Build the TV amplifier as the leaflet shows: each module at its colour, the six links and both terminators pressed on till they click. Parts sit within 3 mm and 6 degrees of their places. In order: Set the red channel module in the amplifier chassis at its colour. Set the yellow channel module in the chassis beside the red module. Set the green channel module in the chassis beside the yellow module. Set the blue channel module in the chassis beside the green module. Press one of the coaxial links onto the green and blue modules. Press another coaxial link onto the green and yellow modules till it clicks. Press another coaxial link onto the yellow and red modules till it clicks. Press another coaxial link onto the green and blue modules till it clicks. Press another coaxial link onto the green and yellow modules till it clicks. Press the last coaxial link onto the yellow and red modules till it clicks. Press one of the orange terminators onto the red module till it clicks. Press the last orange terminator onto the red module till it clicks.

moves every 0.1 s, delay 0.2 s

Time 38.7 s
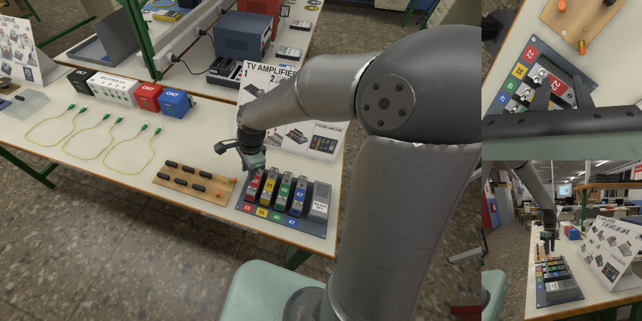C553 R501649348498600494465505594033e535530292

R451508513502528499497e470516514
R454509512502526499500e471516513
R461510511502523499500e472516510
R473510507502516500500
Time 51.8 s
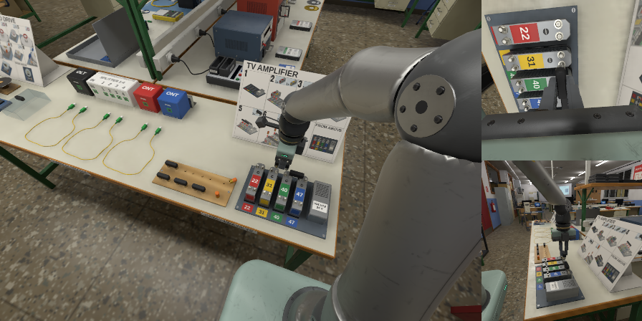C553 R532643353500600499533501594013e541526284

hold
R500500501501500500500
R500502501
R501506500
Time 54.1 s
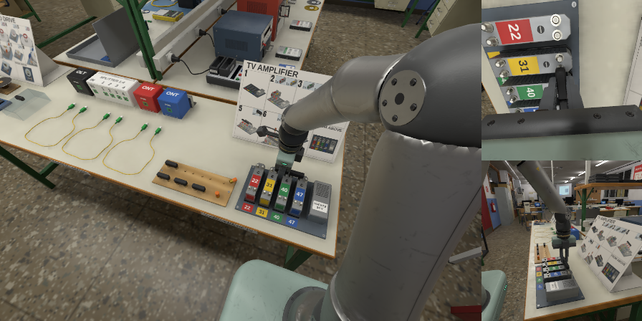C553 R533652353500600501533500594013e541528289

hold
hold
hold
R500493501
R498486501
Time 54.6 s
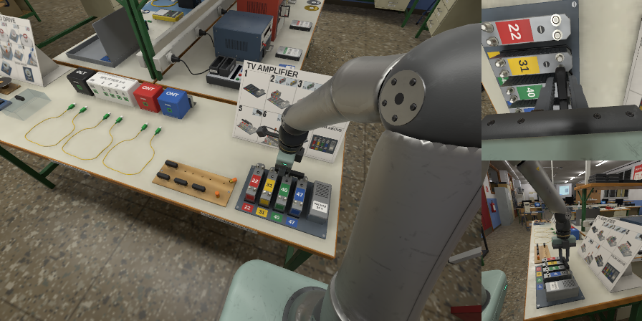C553 R533652353500600500533500594021e541528289

R488481502
R474480503
R461487506
R452496508500500500503
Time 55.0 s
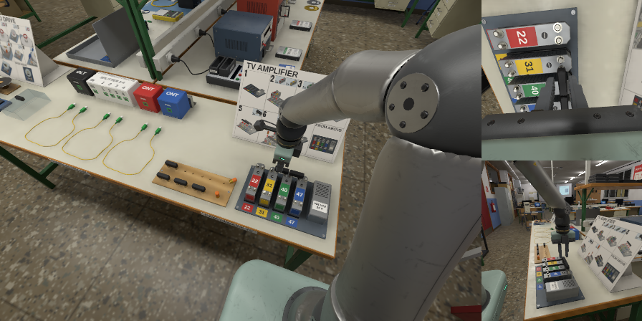C553 R529645354500600501533499594021e540527286

R447503509
R447506508e484510518
R448508508
R448508509
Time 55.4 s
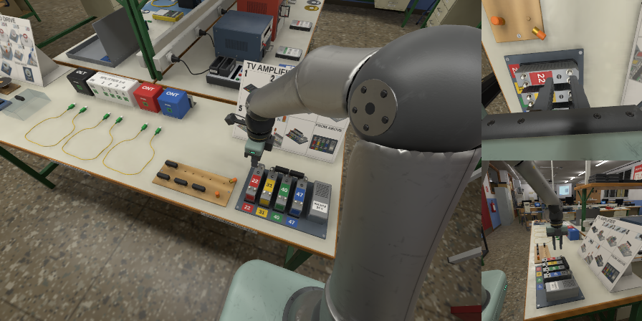C553 R507644357500600501533499594024e534529289

R447507508
R448507508500500500503
R449507508
R448507508
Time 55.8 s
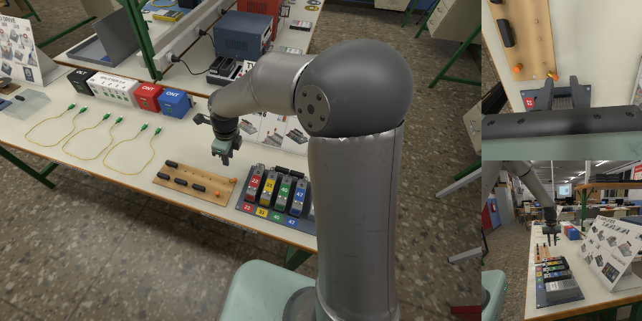C553 R484647361500600500533499594025e524534297

R448507508500500501500
R448508508
R448508508
R449508509500499500503
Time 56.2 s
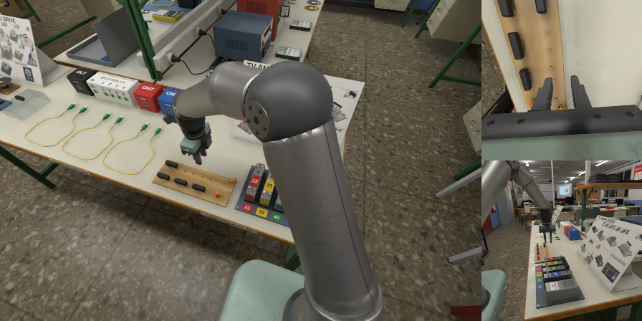C553 R461650364500600500534500594027e512543304

R453509508
R459511507e478528511
R472510504
R485509503
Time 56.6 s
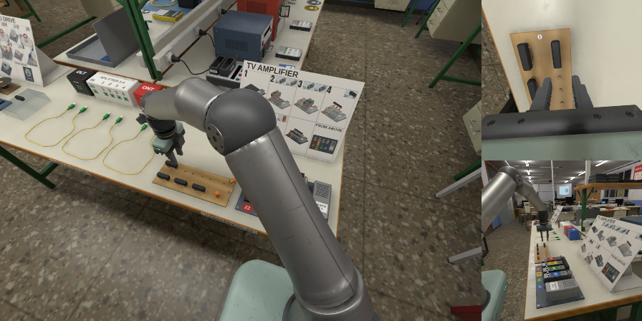C553 R437655368501600500533500594030e496559310

R494505501
hold
hold
hold
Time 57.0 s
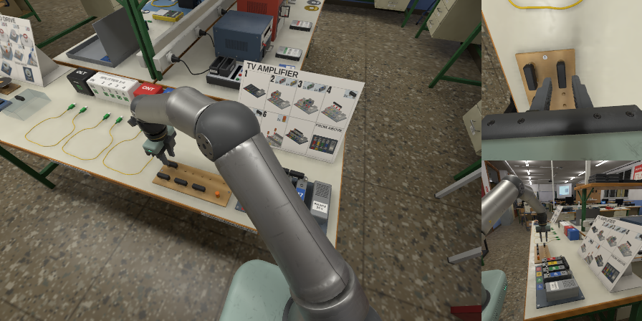C553 R433657368500600500533500594030e493562311

R500504500500500501497
R500509500
R500514500
R500517500
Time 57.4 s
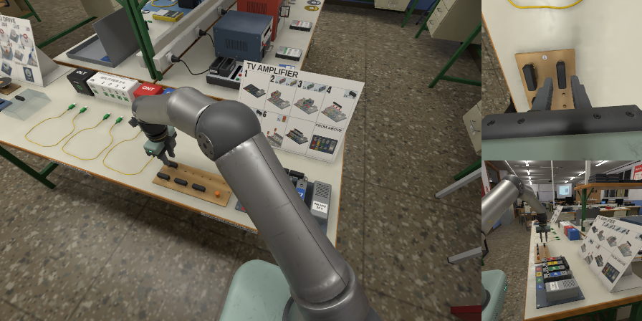C553 R433659369499600500533500594027e493563312

R500515500
R500510500
R500505499500501500500
hold
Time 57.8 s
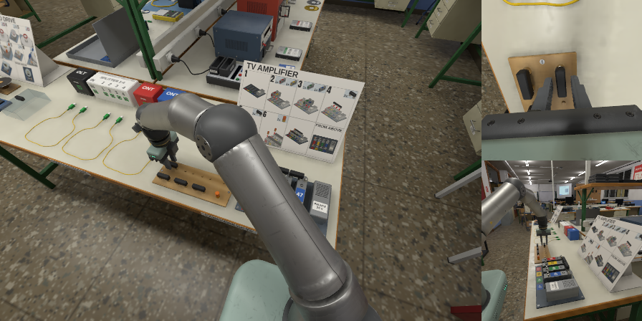C553 R433665369499600500533500594027e492565313

hold
R500499500500500500473
hold
hold
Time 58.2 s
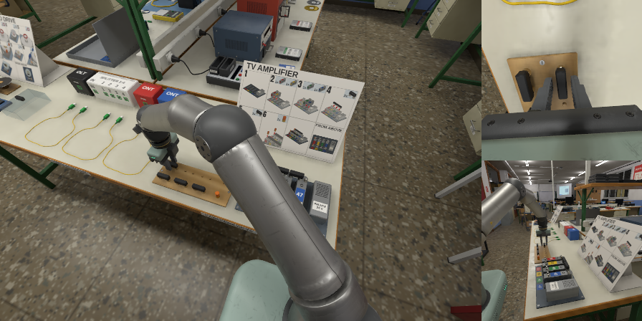C553 R433666368499600500534500594018e492565313

hold
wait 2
R500494500
R503488500
R516483498
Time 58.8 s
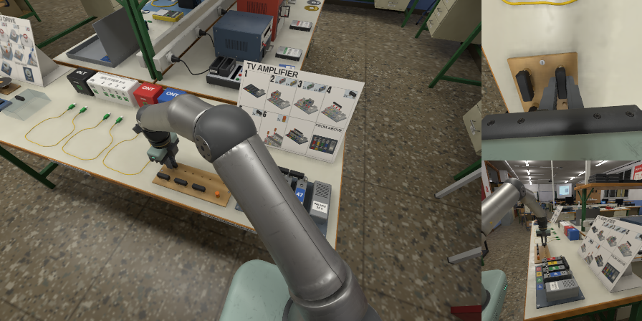C553 R433665368500600500534500594013e492565313

R530482496
R541483495
R548486494
R551488493
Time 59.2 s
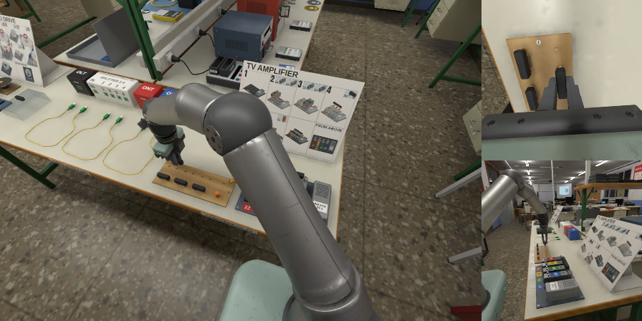C553 R442658367499600500534500594013e497558311

R551488493
R550489494
R550489494e531479488
R551489493
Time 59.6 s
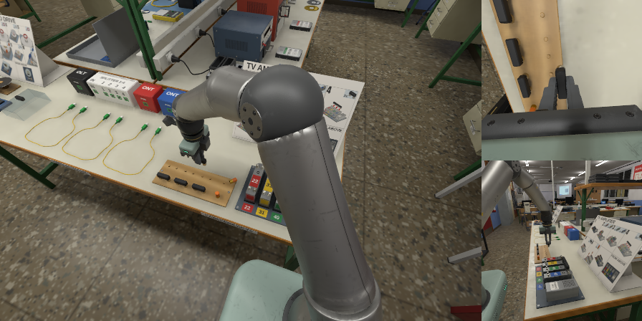C553 R465653364499600500534500594013e510545305

R551489493
R550489493
R550489494
R551489494
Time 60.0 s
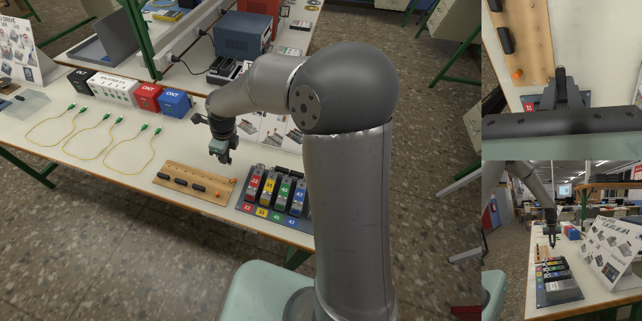C553 R487648361499600500534500594013e523536299

R550490493
R546493493
R540496495
R528500497
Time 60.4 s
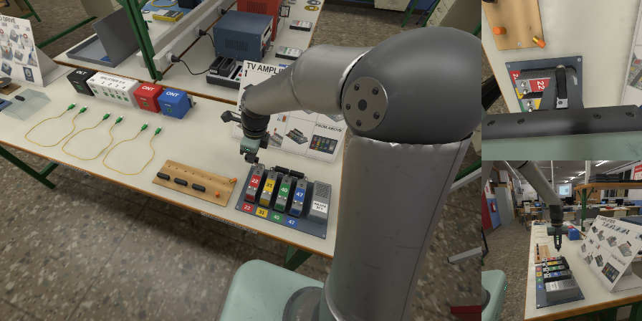C553 R512643358499600500533500594013e535529290

R516503498
R507503499
hold
hold
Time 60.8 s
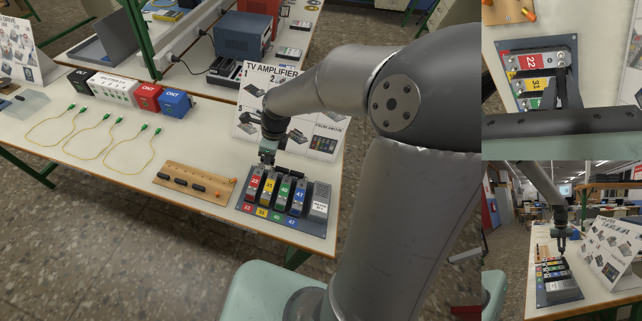C553 R520643357499600500534500594013e538528288

hold
R500504500501500500500
R501509500
R501512500
R500513501
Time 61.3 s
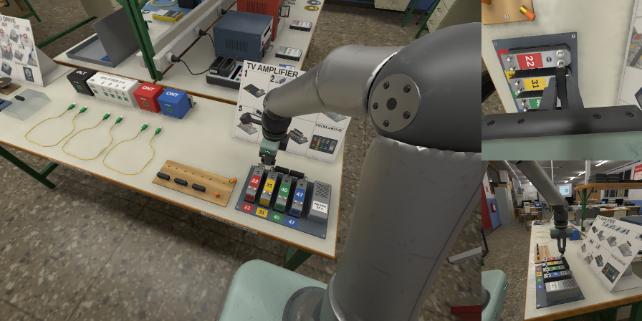C553 R521644357499600500533500594013e538528289

R499512500
R500510500
R500508500
R500508500
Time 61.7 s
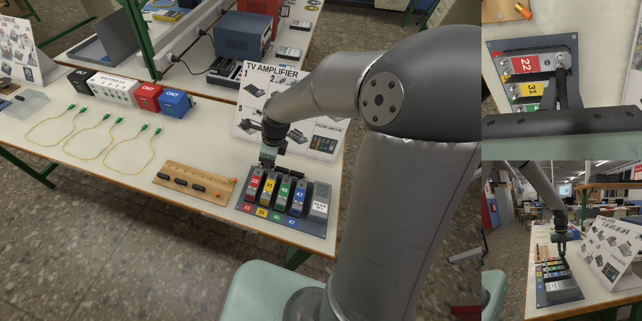C553 R521650357499600501533500594013e537530292

R500508500
R500510500
R500511500
hold
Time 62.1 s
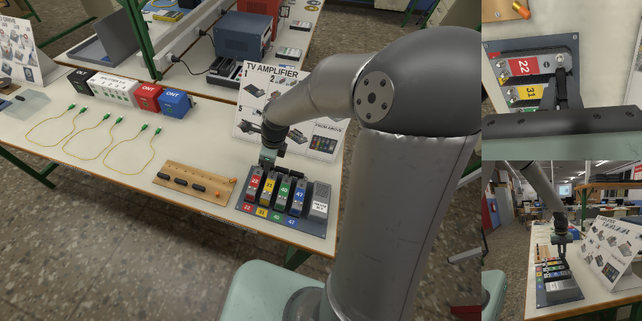C553 R521652357499600500533500594013e537531294

hold
R500507500
R500504500
R500502500
R500500500500500500510
R500500500500500500508
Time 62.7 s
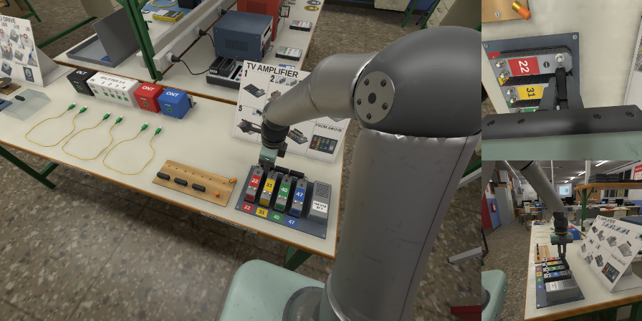C553 R521652357499600501533500594013e537530293

hold
hold
hold
hold
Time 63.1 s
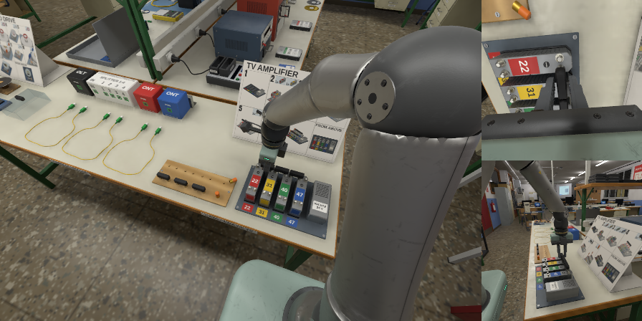C553 R521652357499600501533500594021e537530293

R500494500
R499486500
R493474498
R483468496500500500503
R468478493
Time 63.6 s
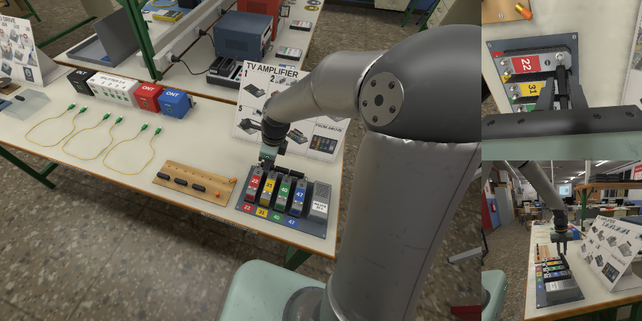C553 R520647357499600500534500594021e537529291

R455494490
R449506489
R449513489e484507511
R450516489
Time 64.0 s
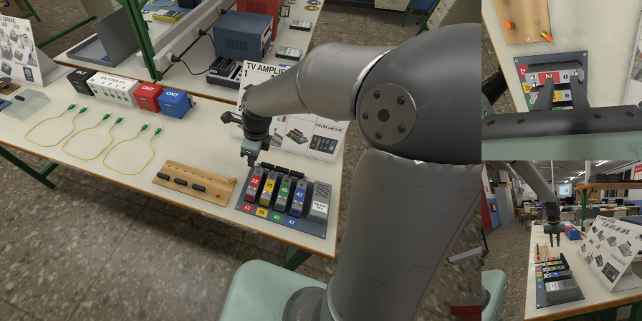C553 R502641353500600501533500594024e532528286

R450517489500499500504
R450517488
R452518489
R456518490
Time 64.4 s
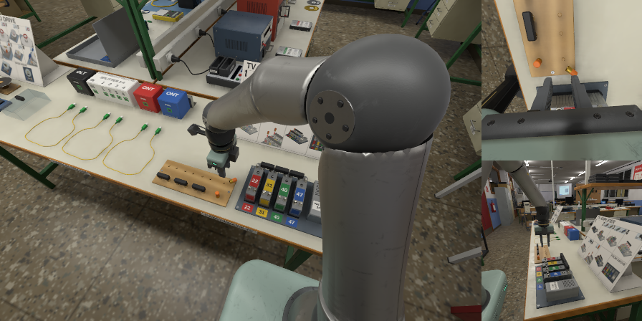C553 R482647348500600501533500594028e525531291

R461518492
R473515495
R486511497499500500500
R495505499
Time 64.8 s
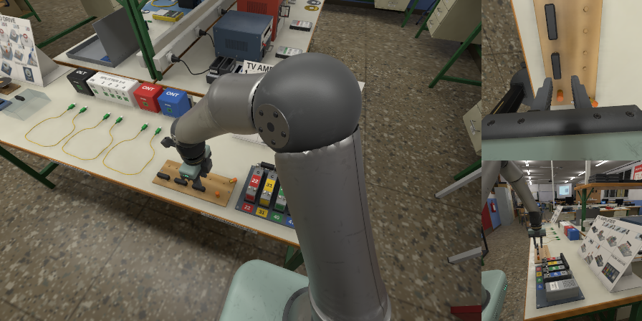C553 R464655344500600500533500594028e514537295

hold
R500500499
hold
R500501500
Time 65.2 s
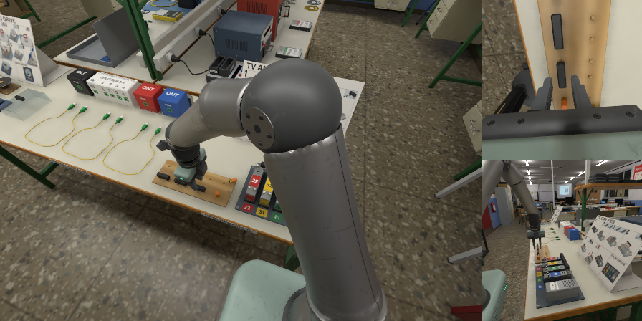C553 R461657344500600500533500594028e511539297

R500504500
R501509500
R501514500
R500517500501500501500
R500515500
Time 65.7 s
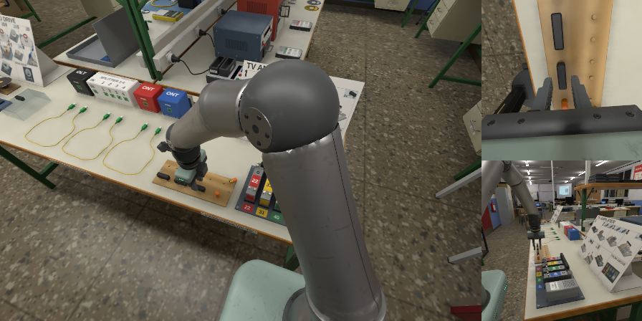C553 R462659343500600500533500594028e510539298

R501510500
hold
R500501500
R500500500500501500472
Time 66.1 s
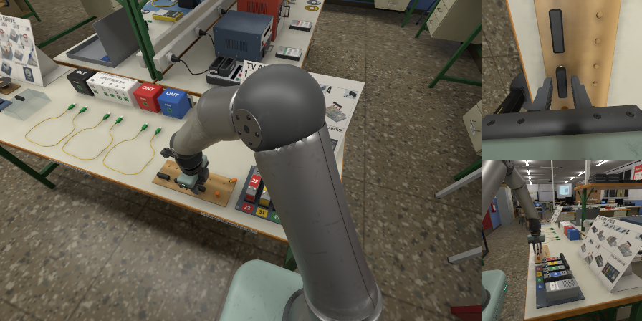C553 R462665343499600500533500594028e508542300

hold
hold
hold
hold
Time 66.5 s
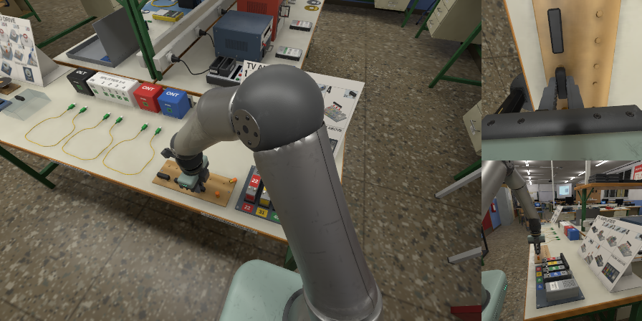C553 R462666343499600500534500594013e508542300

hold
R500493500
R502486499
R511478495
R523473489
R536477482
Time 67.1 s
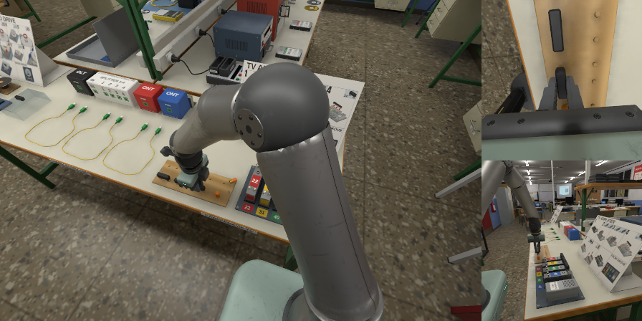C553 R462663343499600500534500594013e509540298

R544485478e531479476
R548490477
R549492477
R549494478
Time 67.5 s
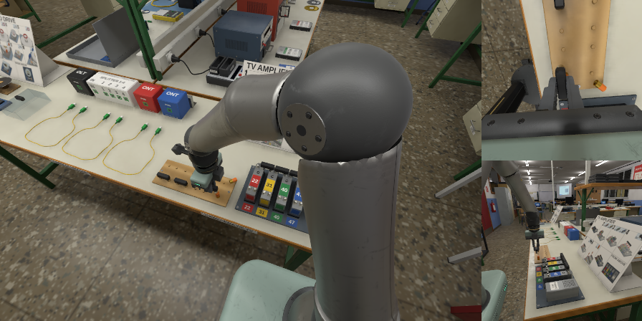C553 R477653336499600501534500594013e521531288

R550494482
R552493486
R553493490
R553492496
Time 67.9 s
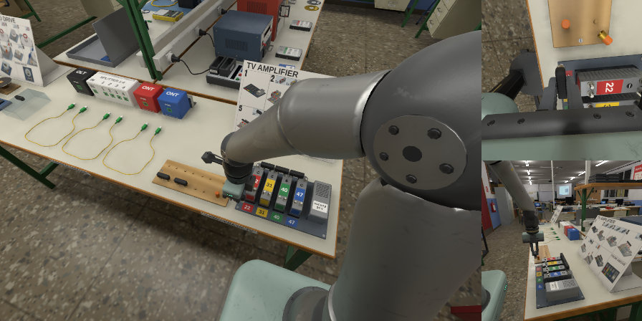C553 R502649326499600501533500594013e534523272

R552492501
R549494505
R544497507
R531502505
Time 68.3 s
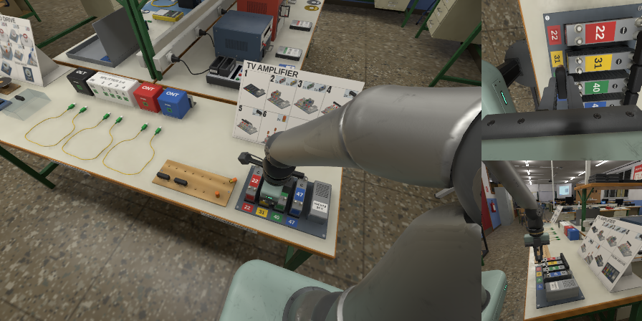C553 R522646325499600501534500594013e539521266

R517505503
R507504501
hold
hold
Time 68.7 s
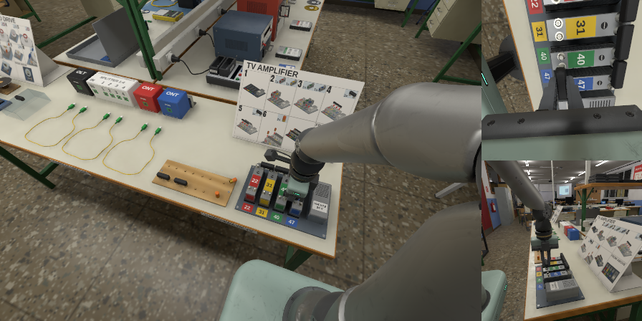C553 R537647327499600500534500594013e542521266

hold
R499504501
R499507501
R499508501
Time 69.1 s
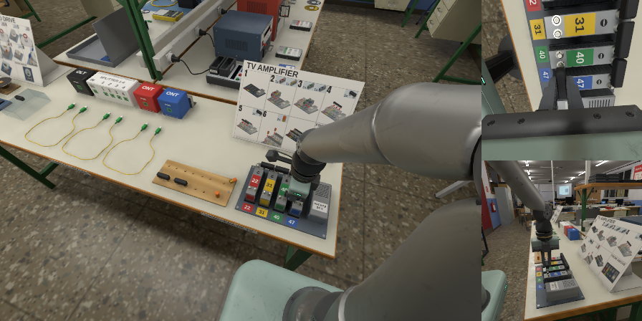C553 R537647327499600500534500594013e542521266

R500508500
R500509500
R500509500
R500508500
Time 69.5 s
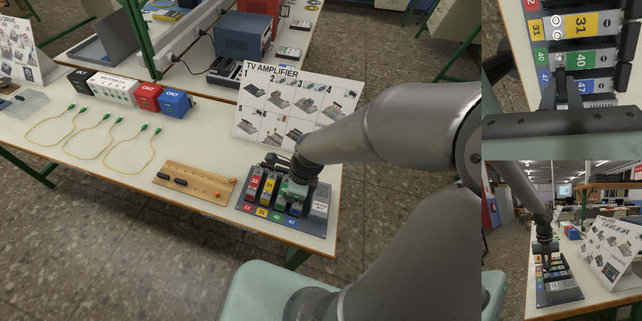C553 R537651327499600500534500594013e542522271

R500510500
hold
R499511500
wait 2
R499507500
R499503500
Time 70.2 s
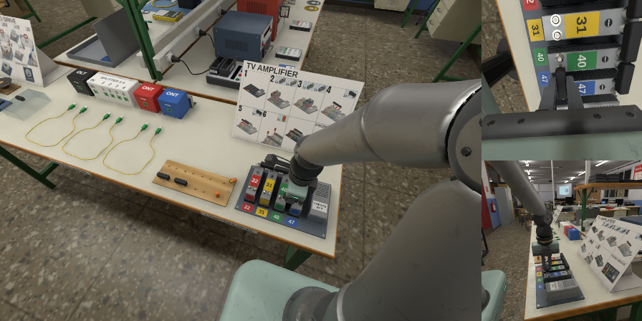C553 R537652327499600500534500594013e542522272

R500501500
R500500500500500501510
R500500500500500501508
hold
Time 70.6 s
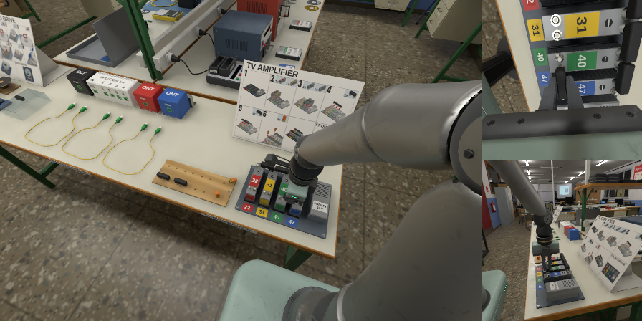C553 R537652327499600500534500594013e542522271

hold
hold
hold
R500494500
R498488501
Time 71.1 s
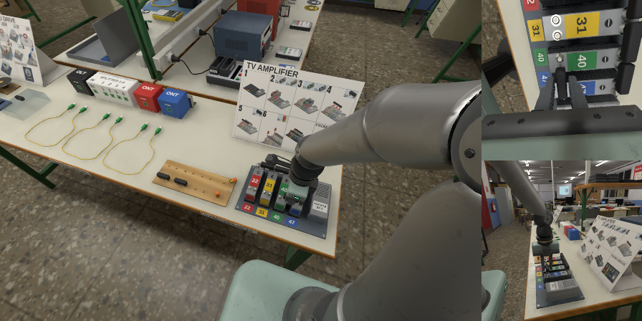C553 R537652327498600500534500594021e542522271

R489481503
R478479505
R465486508
R456496511500499499503
